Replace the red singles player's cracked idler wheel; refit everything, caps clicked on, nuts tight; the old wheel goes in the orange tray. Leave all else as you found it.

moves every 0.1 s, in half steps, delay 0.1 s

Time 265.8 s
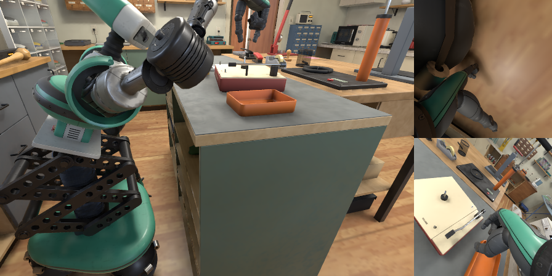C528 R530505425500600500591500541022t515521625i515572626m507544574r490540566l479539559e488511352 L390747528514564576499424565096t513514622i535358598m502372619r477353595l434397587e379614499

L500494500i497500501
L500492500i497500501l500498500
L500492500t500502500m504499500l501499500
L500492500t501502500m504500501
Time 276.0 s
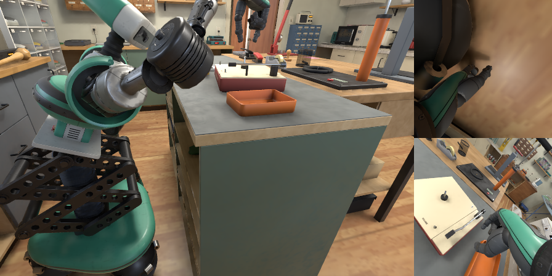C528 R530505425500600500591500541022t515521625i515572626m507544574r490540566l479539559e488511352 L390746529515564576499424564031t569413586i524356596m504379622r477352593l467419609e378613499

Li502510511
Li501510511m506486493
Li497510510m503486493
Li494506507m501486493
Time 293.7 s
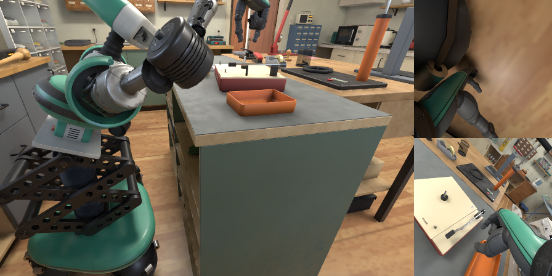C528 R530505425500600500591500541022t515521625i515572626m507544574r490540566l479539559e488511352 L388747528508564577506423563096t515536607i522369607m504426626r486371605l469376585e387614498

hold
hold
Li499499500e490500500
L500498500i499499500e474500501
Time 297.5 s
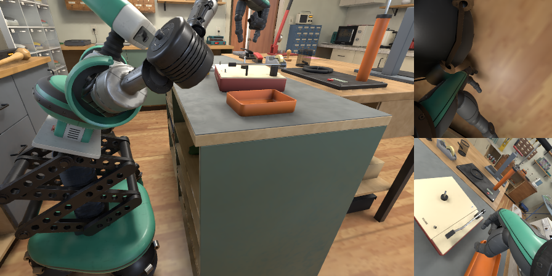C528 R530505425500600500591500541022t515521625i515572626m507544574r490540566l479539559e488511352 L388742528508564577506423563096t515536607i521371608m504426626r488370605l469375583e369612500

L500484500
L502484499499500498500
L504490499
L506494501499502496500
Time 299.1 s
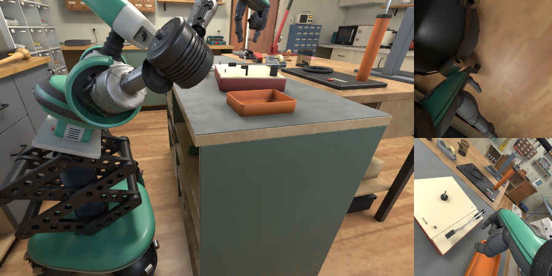C528 R530505425500600500591500541022t515521625i515572626m507544574r490540566l479539559e488511352 L392737528515563576500423564096t515536607i521371608m504426626r488370605l469375583e360609501

hold
hold
Lt504498502i501498499m500499500
Lt528477511i504494496m500487502r499499499
Lt555441508i508491493m500461502r497496499l497500500
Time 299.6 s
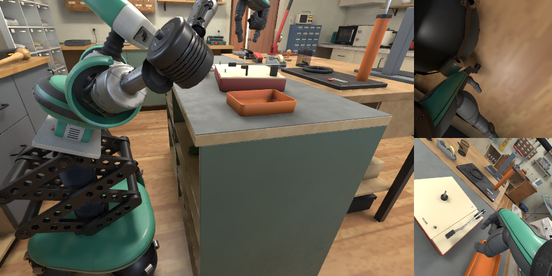C528 R530505425500600500591500541022t515521625i515572626m507544574r490540566l479539559e488511352 L392737528515563576500423564096t518535608i521369607m504425626r488370605l469375583e360609501

Lt556407489i510487489m501432484r493489495l492500500
Lt528404471i509491492m502436472r491485490l486501499
Lt503437474i505495495m502465478r493490493l488500498
Lt490468485i502498497m501486487l491500498
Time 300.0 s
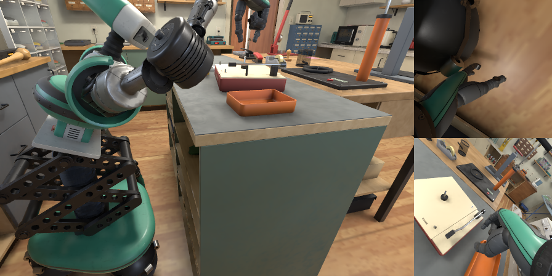C528 R530505425500600500591500541022t515521625i515572626m507544574r490540566l479539559e488511352 L392737528515563576499423564065t580435597i533356596m505353609r479356597l458376584e360609501

Lt492487494m500493492r499499499l494499497
Lt495493497m500495494r499498498
Lt497497499m499505505l510506509
Lm499505507r500499499l510505508
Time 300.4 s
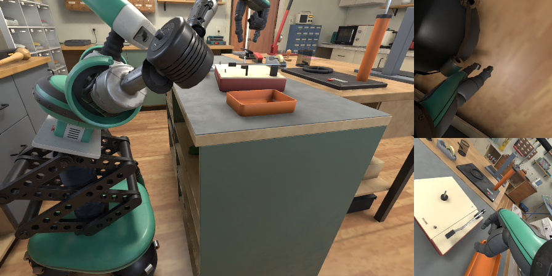C528 R530505425500600500591500541022t515521625i515572626m507544574r490540566l479539559e488511352 L392737528515563576499423564049t570414587i534356595m505344599r477352594l451376582e360609501

Lm499506507l510504506
Lm499506505l506506506
Lm500504503l505507506
Lm500503502l503508506
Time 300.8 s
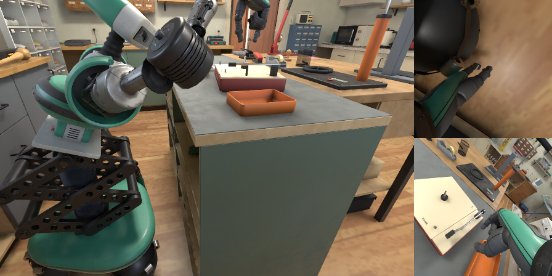C528 R530505425500600500591500541022t515521625i515572626m507544574r490540566l479539559e488511352 L392737528515563576499423564044t569413587i534356595m504353609r477352593l465386595e360609501

Lm500504503l502508506
Ll501505504
hold
hold
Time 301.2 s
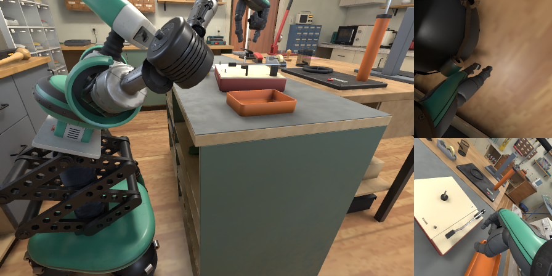C528 R530505425500600500591500541022t515521625i515572626m507544574r490540566l479539559e488511352 L392737528515563576499423564042t569413587i534355595m504357612r477352593l468397603e360609501

hold
L500502500
L501504502500502500500
L499504503500504500500
L499504503499506498500
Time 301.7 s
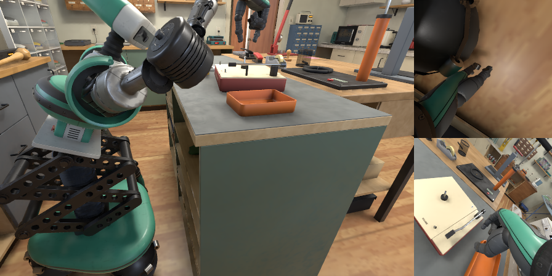C528 R530505425500600500591500541022t515521625i515572626m507544574r490540566l479539559e488511352 L392737529515563576500423564042t569413587i534355595m504357612r477352593l468398604e361609501

L499504503
L499506503500504500500
L498508501
L498508501500502500500
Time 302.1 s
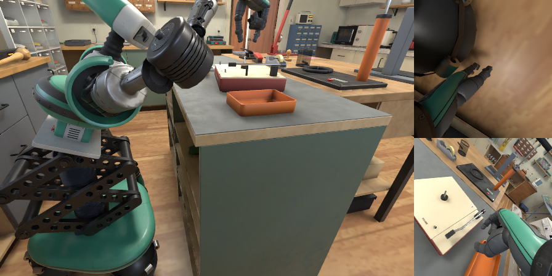C528 R530505425500600500591500541022t515521625i515572626m507544574r490540566l479539559e488511352 L392738529518563575501423564042t569413587i534355595m504357612r477352593l468398604e362609501

L500508500
L500506500
hold
hold
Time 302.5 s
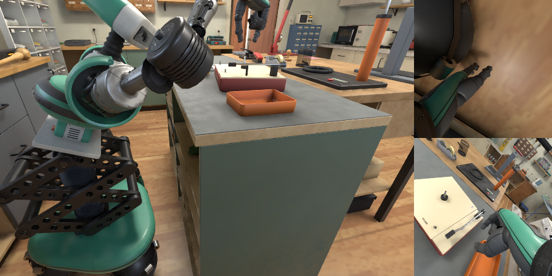C528 R530505425500600500591500541022t515521625i515572626m507544574r490540566l479539559e488511352 L392740529519563575502423564042t569413587i534355595m504357612r477352593l468398604e364610501

L500500500
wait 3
L500502500
L500504500
L502506499
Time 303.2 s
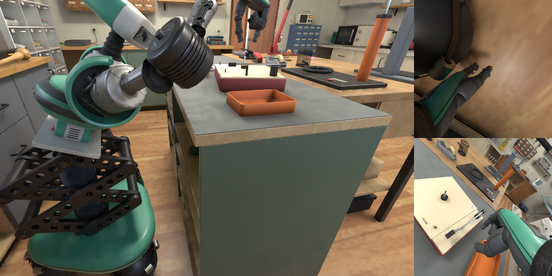C528 R530505425500600500591500541022t515521625i515572626m507544574r490540566l479539559e488511352 L392741529518563575502423564042t569413587i534355595m504357612r477352593l468398604e365610500

L500506500
L499506498
L499506498
L500506500
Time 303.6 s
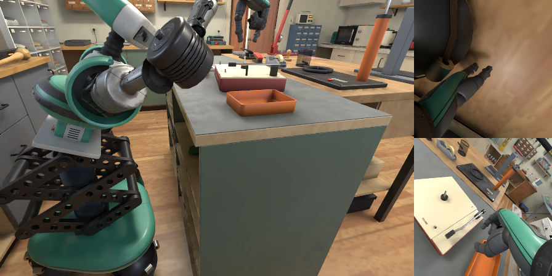C528 R530505425500600500591500541022t515521625i515572626m507544574r490540566l479539559e488511352 L392742529518563575502423564042t569413587i534355595m504357612r477352593l468398604e367611500

L501506502
L500506500
L499506498
L500506500
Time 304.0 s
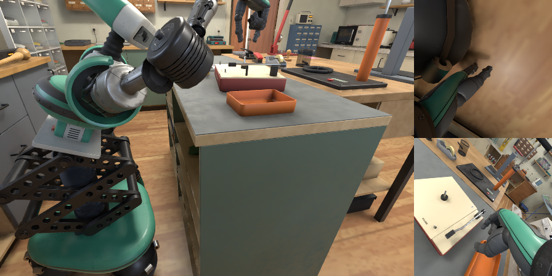C528 R530505425500600500591500541022t515521625i515572626m507544574r490540566l479539559e488511352 L392743529518563575502423564042t569413587i534355595m504358612r477352593l468398604e370612499

L500506500
L500506500m501500500
L500506500
Lm502499499
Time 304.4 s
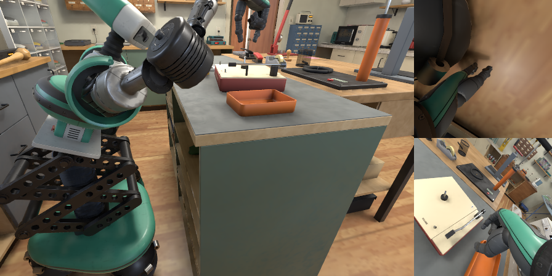C528 R530505425500600500591500541022t515521625i515572626m507544574r490540566l479539559e488511352 L392745529519563575502423564042t569413587i534355595m503358612r477352593l468398604e374613498

Lm503499499
Lm504499499
Lm504498498
hold
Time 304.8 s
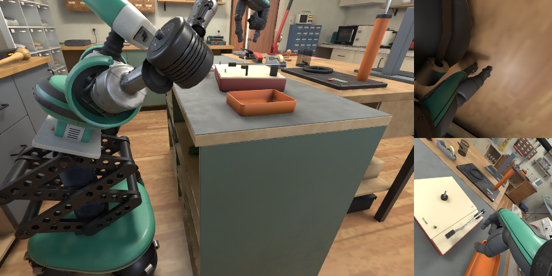C528 R530505425500600500591500541022t515521625i515572626m507544574r490540566l479539559e488511352 L392745529518563575502423564042t569413587i535355595m504358612r477352593l468398604e375613497

hold
hold
Li499499498m503499500
Li490496495
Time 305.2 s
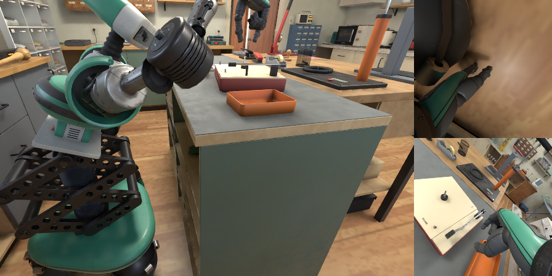C528 R530505425500600500591500541022t515521625i515572626m507544574r490540566l479539559e488511352 L392745529518564575502423564042t569413587i535355595m504357611r477352593l468398604e375613497

Li490495494
L500498500i490495494m503500500
Li490496494m504500500
Li490498497m505500499
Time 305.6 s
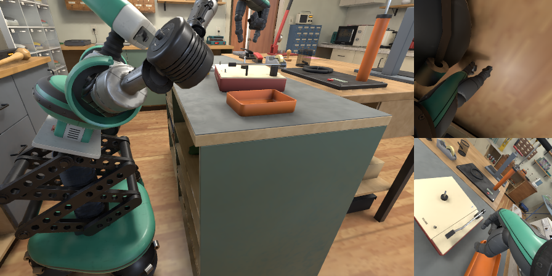C528 R530505425500600500591500541022t515521625i515572626m507544574r490540566l479539559e488511352 L392745529518563575502423564044t569413587i529350588m503358613r477352593l468398604e375613497

Li490501501m506498497
Li494505508m506496494
Li499508512m506493493
Li504508513m506489490
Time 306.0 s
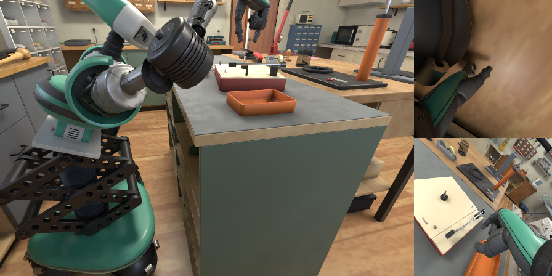C528 R530505425500600500591500541022t515521625i515572626m507544574r490540566l479539559e488511352 L392745529518563575502423564043t569413587i523348585m504362614r477352593l468398603e375613497

Li506509512m506490492
Li504509512m505492493
Li497506507m505497498
Li490497497m504503504
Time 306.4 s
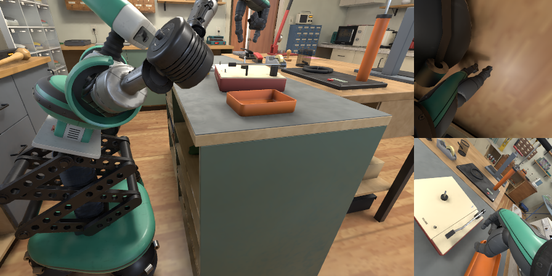C528 R530505425500600500591500541022t515521625i515572626m507544574r490540566l479539559e488511352 L391745529518564575502424565042t569413587i534358599m505353607r477352593l468398603e375613497

Lm503504505
Lm503505506
Li490496494m505508507
Li490496494m506507505
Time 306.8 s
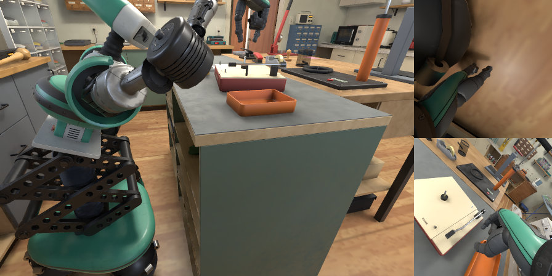C528 R530505425500600500591500541022t515521625i515572626m507544574r490540566l479539559e488511352 L392745529518563575502423564041t569413587i528353593m503361615r477352593l468398603e375613497

Li490496494m507500499
Li493496494m505495495
Li500498497m502495495
Li508502503m496494494
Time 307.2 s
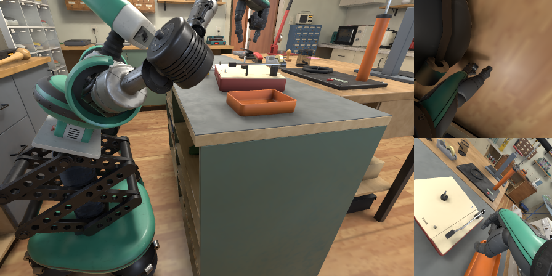C528 R530505425500600500591500541022t515521625i515572626m507544574r490540566l479539559e488511352 L392745529518563575502423564043t569413587i519349586m509362615r477352593l468398603e375613497

Li507504506m495494495
Li504505508m496497498
Li501505507m499500501
hold
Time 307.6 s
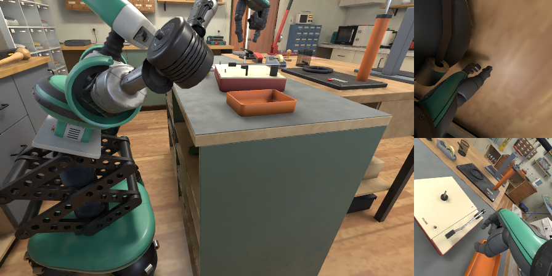C528 R530505425500600500591500541022t515521625i515572626m507544574r490540566l479539559e488511352 L392745529518563575502423564043t569413587i527353593m504356610r477352593l468398603e375613497

Lm500501501
Li500501501
L501496502
L500494500
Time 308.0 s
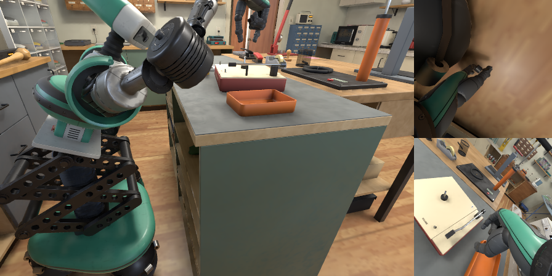C528 R530505425500600500591500541022t515521625i515572626m507544574r490540566l479539559e488511352 L392745529518563575502423564041t569413587i527356597m504358612r477352593l468398603e375613497

L498492501
L498492501
L500492500
L499492498
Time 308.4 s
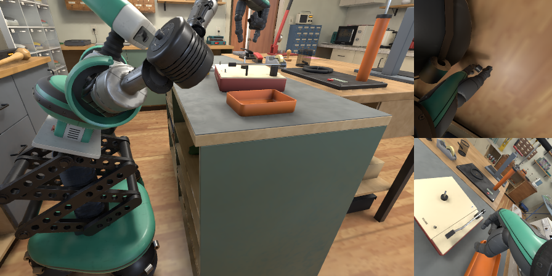C528 R530505425500600500591500541022t515521625i515572626m507544574r490540566l479539559e488511352 L392744529518563575502423564041t569413587i527357597m504358612r477352593l468398603e371612498

L501492502
L500492500
L499492498
L500492500
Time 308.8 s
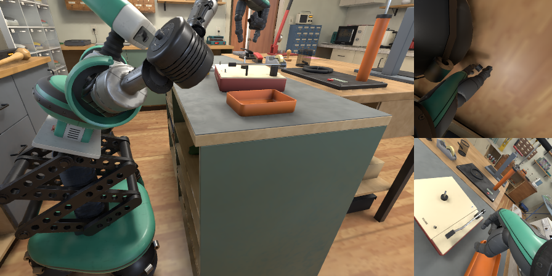C528 R530505425500600500591500541022t515521625i515572626m507544574r490540566l479539559e488511352 L392742529518563575502423564041t569413587i527357597m504358612r477352593l468398603e368611499

L501492502
L500492500
L499492498
L500492500
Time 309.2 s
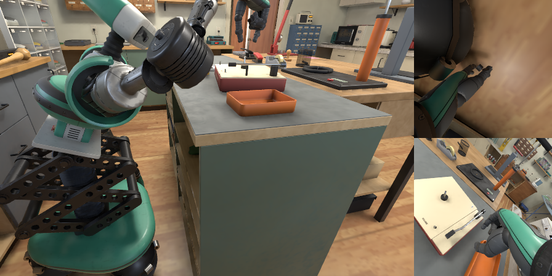C528 R530505425500600500591500541022t515521625i515572626m507544574r490540566l479539559e488511352 L392740529518563575502423564041t569413587i527357597m504358612r477352593l468398603e365611500

hold
hold
hold
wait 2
L503494501500508500500
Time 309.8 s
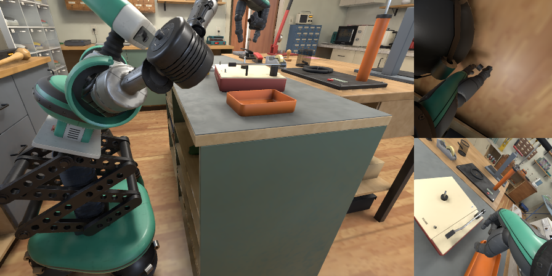C528 R530505425500600500591500541022t515521625i515572626m507544574r490540566l479539559e488511352 L392740529518563575502423564041t569413587i527357597m504358612r477352593l468398603e364610501

L507488500500514500500
L508486502500520500500
L511486502500522500500
L513486501500526500500
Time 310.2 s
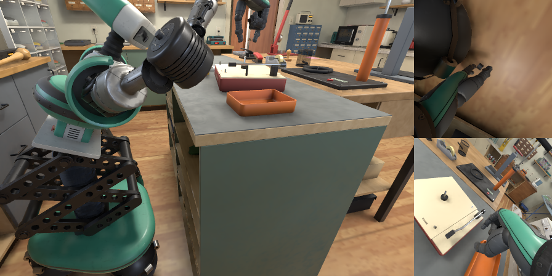C528 R530505425500600500591500541022t515521625i515572626m507544574r490540566l479539559e488511352 L394738529527563573509423563041t569413587i527357597m504358612r477352593l468398603e361609503

L516488499498528501500
L515492497499530503500
L516496499499534503500
L518500495498536501500
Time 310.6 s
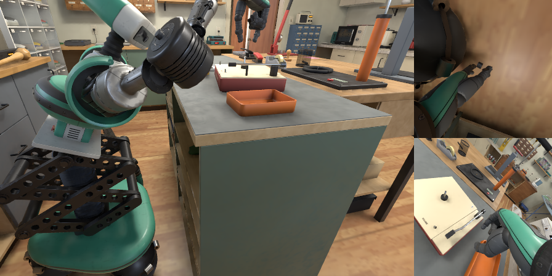C528 R530505425500600500591500541022t515521625i515572626m507544574r490540566l479539559e488511352 L397736528540564566523424560041t569413587i527357597m504358612r477352593l468398603e359607509

L518500495498538501500
L519500492499540503500
L517500489499540503500
L517502486499542503500
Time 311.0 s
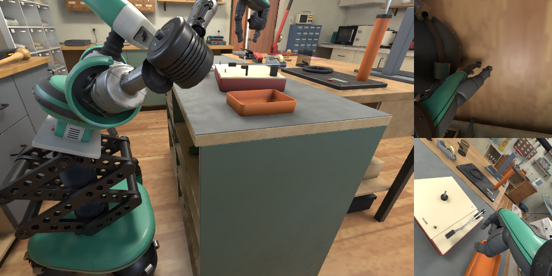C528 R530505425500600500591500541022t515521625i515572626m507544574r490540566l479539559e488511352 L402736526556565552540424552041t569413587i527357597m504358612r477352593l468398603e362606514

L517502486499544503500
L514500485499544503500
L510500483499542503500
L509500482501542502500
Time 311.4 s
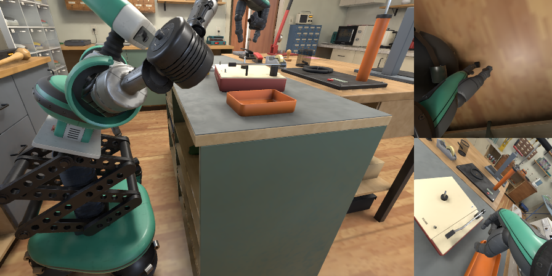C528 R530505425500600500591500541022t515521625i515572626m507544574r490540566l479539559e488511352 L405736522568566532556425537041t569413587i527357597m504358612r477352593l468398603e366605519

L511500480501542502500
L508500480499540503500
L505500482499538503500
L502502482501538502500
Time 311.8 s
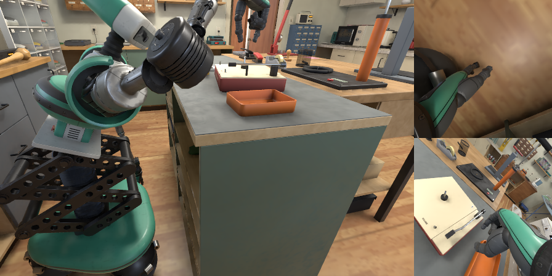C528 R530505425500600500591500541022t515521625i515572626m507544574r490540566l479539559e488511352 L407736516573567509566426516041t569413587i527357597m504358612r478352594l468398603e371604524

L502502482501536502500
L499500481501532502500
L495500482499530503500
L494500480498528501500
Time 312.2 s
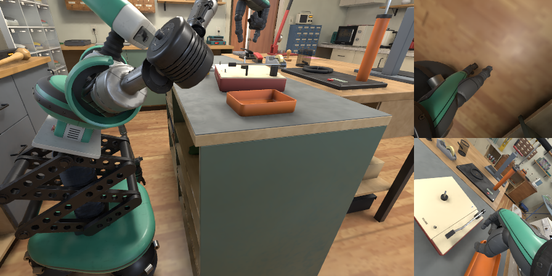C528 R530505425500600500591500541022t515521625i515572626m507544574r490540566l479539559e488511352 L408736513573568494568427501041t569413587i527357597m504358612r477352593l470400604e374604525

L492500481500524500500
L489500481501520502500
L490500482501516502500
L490500485498510501500
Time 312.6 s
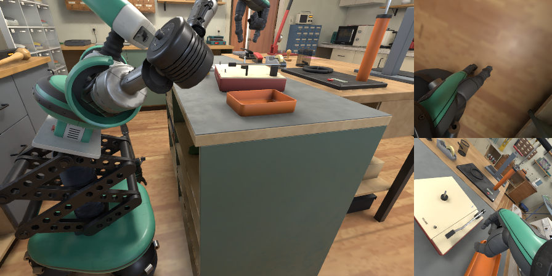C528 R530505425500600500591500541022t515521625i515572626m507544574r490540566l479539559e488511352 L408737510570569481568427488041t569413587i527357597m504358612r477352593l472400605e377604527

hold
hold
hold
L492500491t500499499i507501500m501492493r500504504l479476478
Li507497496m501487488r499500500l474471467
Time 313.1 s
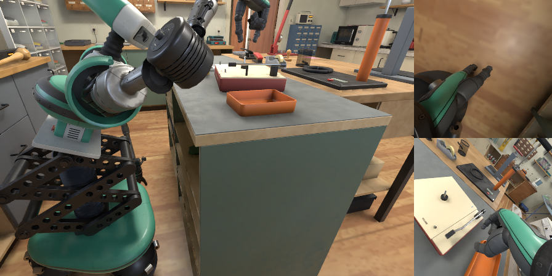C528 R530505425500600500591500541022t515521625i515572626m507544574r490540566l479539559e488511352 L408737510570569479568427487041t569413587i527357597m504357612r477352594l472400604e378604527

Li506497496r500499498l475476469
Lm501493492l479487474
Ll481494481
Ll482496485
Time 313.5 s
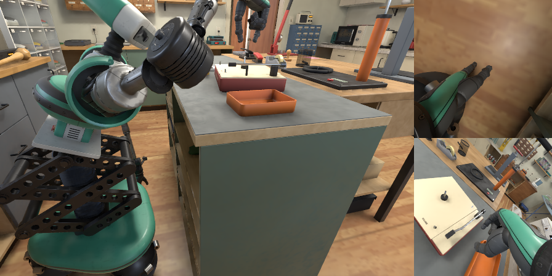C528 R530505425500600500591500541022t515521625i515572626m507544574r490540566l479539559e488511352 L409737511570568479567427485048t569412587i534354593m506344599r477354596l458375582e378604527

Ll482498485
hold
Ll482498486
Lm498508509l482499487
hold
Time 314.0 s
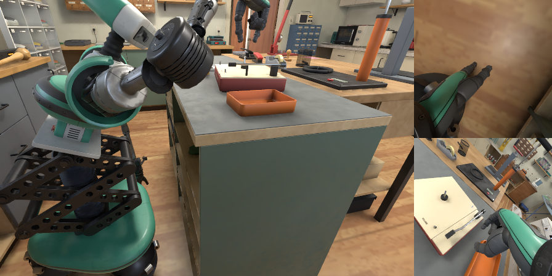C528 R530505425500600500591500541022t515521625i515572626m507544574r490540566l479539559e488511352 L409737512570568479566427483049t569412586i534354593m506343598r478355597l455375582e378604527

Lm499506506
hold
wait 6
L489500488497496502500
L497500499500498500500
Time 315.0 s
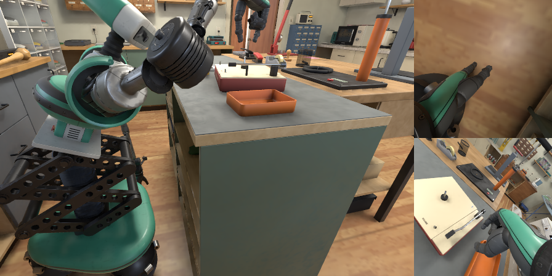C528 R530505425500600500591500541022t515521625i515572626m507544574r490540566l479539559e488511352 L409737512570568479566427483045t569412586i534354593m504351606r478355597l454375582e377604527

L497500499
L494500495497494502500
hold
hold
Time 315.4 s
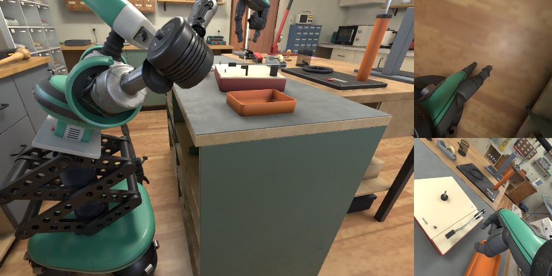C528 R530505425500600500591500541022t515521625i515572626m507544574r490540566l479539559e488511352 L410737513571567479564426481045t569412586i534354593m504351606r478355597l446375578e377604526

hold
L496500505499498503500
L500500517500500500500
L501500516
L500500507
